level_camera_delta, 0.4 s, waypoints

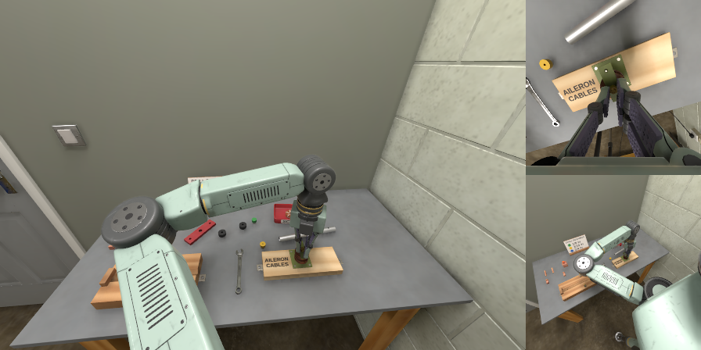R 115 459 362, 0 100 0, 96 0 -29, 10. Base. Camera 547, 0 51 86, 100 0 0

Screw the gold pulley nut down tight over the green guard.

R497500503500594500490 B500500500
